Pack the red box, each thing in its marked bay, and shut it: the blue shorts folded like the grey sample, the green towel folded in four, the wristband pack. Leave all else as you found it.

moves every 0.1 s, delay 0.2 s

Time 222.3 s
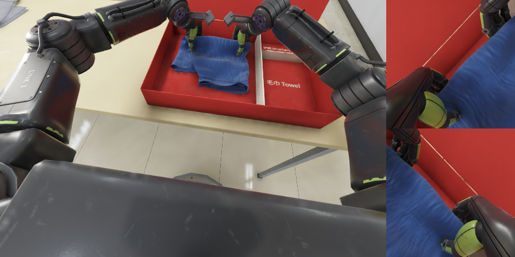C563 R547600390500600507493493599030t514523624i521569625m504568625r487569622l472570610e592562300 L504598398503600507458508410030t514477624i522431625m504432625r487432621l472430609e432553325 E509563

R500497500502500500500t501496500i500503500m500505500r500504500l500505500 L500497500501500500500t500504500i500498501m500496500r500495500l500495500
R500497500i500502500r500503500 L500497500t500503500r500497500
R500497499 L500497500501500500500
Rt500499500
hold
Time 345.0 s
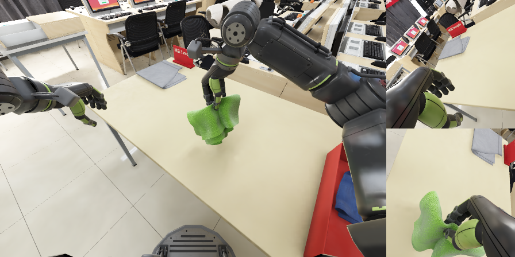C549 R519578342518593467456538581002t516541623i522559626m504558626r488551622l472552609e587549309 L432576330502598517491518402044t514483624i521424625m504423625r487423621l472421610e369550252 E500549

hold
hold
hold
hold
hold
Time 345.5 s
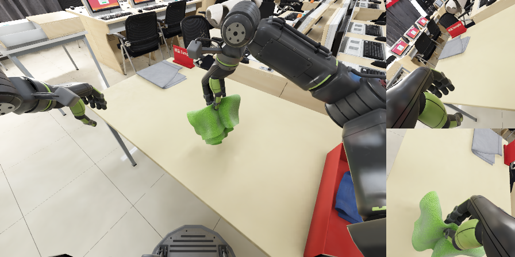C549 R519578342518593467456538581002t516541623i522559626m504558626r488551622l472552609e587549309 L432576330502598517491518402044t514483624i521424625m504423625r487423621l472421610e369550252 E500549

hold
hold
hold
hold
R505498499501498500500
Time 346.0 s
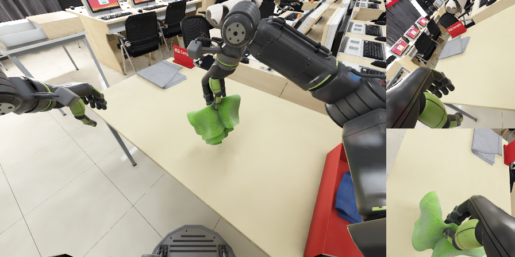C549 R519578342518593467456538581002t516541623i522559626m504558626r488551622l472552609e587549309 L432576330502598517491518402044t514483624i521424625m504423625r487423621l472421610e369550252 E500549

R509497498501496500500
R514496497500493500500e511497495
R517495497500490500500i498476490
R521493497500488501500
R523493496500486501500
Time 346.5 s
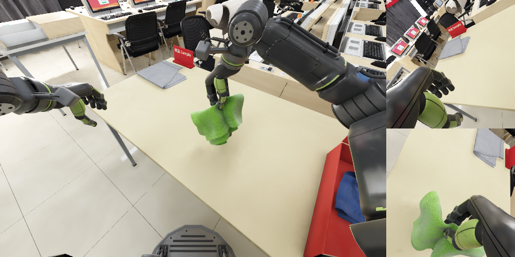C549 R524577342521593469449538578002t516542623i522559626m504558626r488551622l472552609e590549308 L432576330502598517491518402044t514483624i521424625m504423625r487423621l472421610e369550252 E500549

R524493495500486500500
R525493496501486500500
R525492496501486500500i501475489r500499500
R524492496500485500500
R524493496500485500500
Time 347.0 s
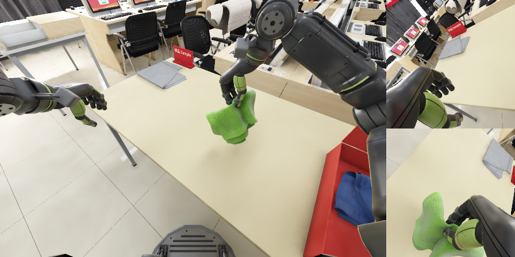C549 R536574340527593476431536563002t516541623i519559626m503557626r488551622l472552609e599550303 L432576330502598517491518402044t514483624i521424625m504423625r487423621l472421610e369550252 E500549

R525493496500486501500
R525493496500486501500
R524493496500486500500
R524493496500486500500m501487494
R524493496500486500500e511496490
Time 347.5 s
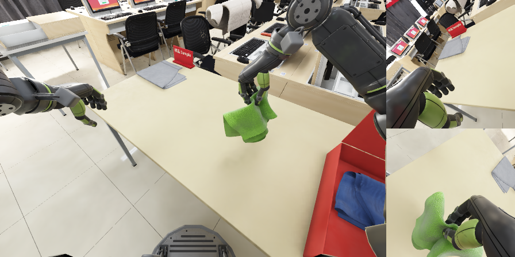C549 R549570339531594484416535542002t517541623i520559626m504558626r488550622l472552609e606550298 L432576330502598517491518402044t514483624i521424625m504423625r487423621l472421610e369550252 E500549

R524493495500485500500e513493488 Le501499500
R524493495501486500500l500499500e513492487
R522493496501488501500e509494491
R518495497500490500500e506498494
R513496498500492500500e505497494
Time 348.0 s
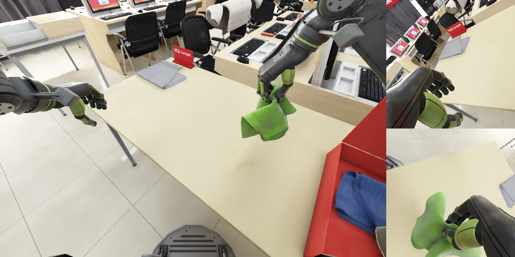C549 R561567337534594493409535521002t518541623i520560626m503557626r488550622l472552609e612548292 L432575330502598518491518402044t514483624i521424625m504423625r487423621l472421610e369550252 E500549

R508497498500495500500e504496495
R504497498500497500500
hold
hold
hold
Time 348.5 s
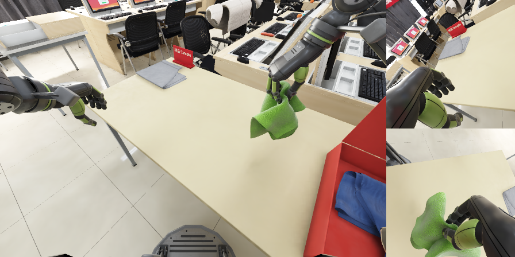C549 R567565337534594497406534509002t518541623i519560626m503557626r488550622l472551609e615546289 L432575330502598518491518402044t514483624i521424625m504423625r487423621l472421610e369550252 E500549

hold
hold
hold
hold
hold
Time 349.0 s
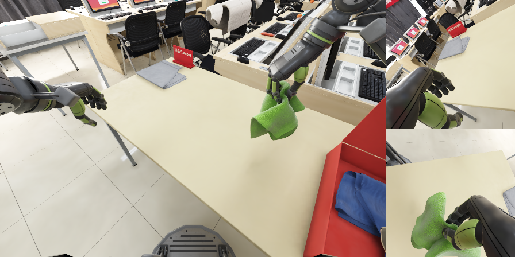C549 R567565337534594497406534509002t518541623i519560626m503557626r488550622l472551609e615546289 L432575330502598517491518402044t514483624i521424625m504423625r487423621l472421610e369550252 E500549

hold
B498497498
B495491494
B491484489
R504499497 B487477484
B484470480
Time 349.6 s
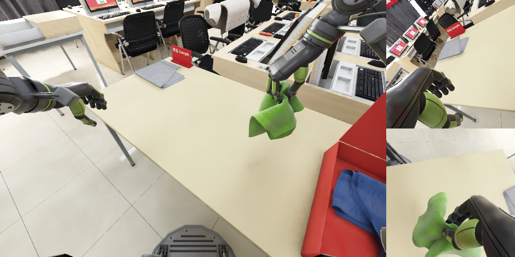C549 R567565337535594497407535509002t518541623i519560626m503557626r488550622l472551609e616546289 L432576330502598517491517402044t514483624i521424625m504423625r487423621l472421610e370550251 E500549

B480464476
B477459472
B474455468
B471450465
B468446463
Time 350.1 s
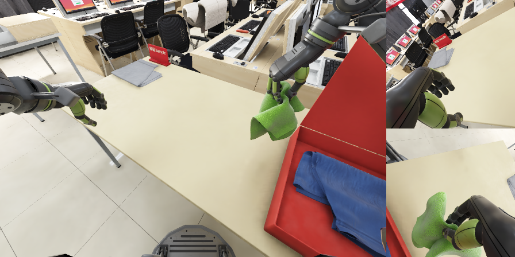C549 R567565337534594497407534509002t518541623i519560626m503557626r488550622l472551609e612546291 L432575330502598517491518402044t514483624i521424625m504423625r487423621l472421610e367550251 E500549

B466443461
B465442459
B465440458
B464439458
B464439458
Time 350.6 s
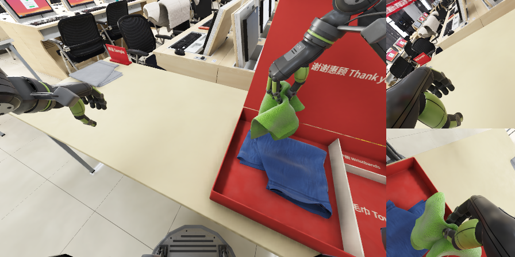C549 R567565337534594497406534509002t517541623i520559626m503557626r488550622l472551609e610546292 L432575330502598517491518402044t514483624i521424625m504423625r487423621l472421610e365550251 E500549

B464440458
B466441459
B467443461
B469447463
B471450465
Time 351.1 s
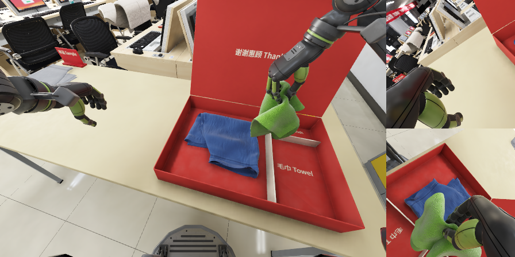C549 R567565337534594497406534509002t517541623i520559626m503557626r488550622l472551609e614546289 L432575330502598517491518402044t514483624i521424625m504423625r487423621l472421610e369550252 E500549

B474454468
B477460472
Rt504534482 B480465476
B483471480
B487477485
